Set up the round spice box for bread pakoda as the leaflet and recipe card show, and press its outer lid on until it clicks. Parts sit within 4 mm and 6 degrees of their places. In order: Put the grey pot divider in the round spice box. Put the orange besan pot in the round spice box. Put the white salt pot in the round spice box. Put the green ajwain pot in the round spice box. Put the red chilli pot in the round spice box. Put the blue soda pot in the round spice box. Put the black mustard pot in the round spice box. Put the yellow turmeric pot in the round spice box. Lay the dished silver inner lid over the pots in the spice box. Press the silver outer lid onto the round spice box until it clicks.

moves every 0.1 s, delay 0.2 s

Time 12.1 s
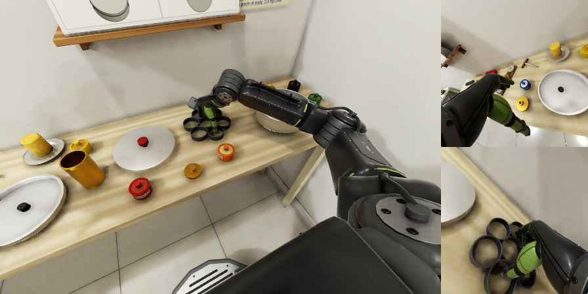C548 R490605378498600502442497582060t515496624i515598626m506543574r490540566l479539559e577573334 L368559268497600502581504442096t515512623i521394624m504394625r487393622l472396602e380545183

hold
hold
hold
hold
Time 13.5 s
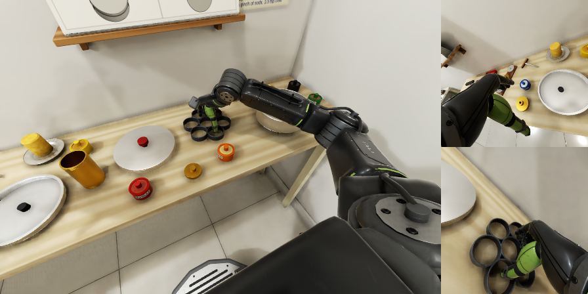C548 R490604378498600503442496581058t515497624i515597626m506543574r490540566l479539559e577573334 L368559268497600502581504442096t515512623i521394624m504394625r487393622l472396602e380545183

Rt500506500i500493500
Rt500506500i500493500
Rt500506500i500494500
Rt500505500i500494500
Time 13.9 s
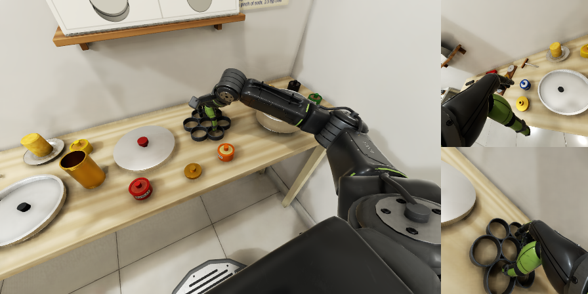C548 R490604378498600503442496581048t515504624i516592625m506543574r490540566l479539559e577573334 L368559268497600502581504442096t515512623i521394624m504394625r487393622l472396602e380545183

Rt500505500i500494500
Rt500505500i500494500
Rt500501500i500498500
Rt500509500i500490500m500500498r500501499l500500499
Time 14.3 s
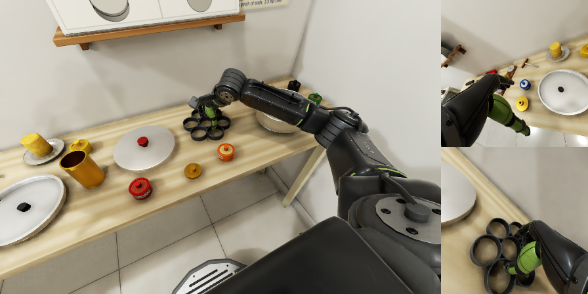C548 R490604378498600503442496581038t515510624i515584625m506543574r490540566l479539559e577573334 L368559268497600502581504442096t515512623i521394624m504394625r487393622l472396602e380545183

Rt501517499i501483499m500500497r500500497l500500497
Rt501521498i501479498m500500497
Rm500500497r500500497
Rt502522497i502479497m500500497r500500497l501501497
Rm500500497
Rm500500497r500500497
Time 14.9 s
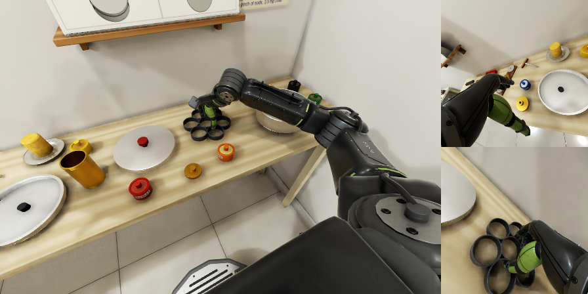C548 R490604378498600503442496581036t515512625i515582625m506543571r490540563l479539557e577573334 L368559268497600502581504442096t515512623i521394624m504394625r487393622l472396602e380545183

Rt501521497m500500497r500501497l500500498
hold
R501494499m500500497r500501497l500500498
R502486500
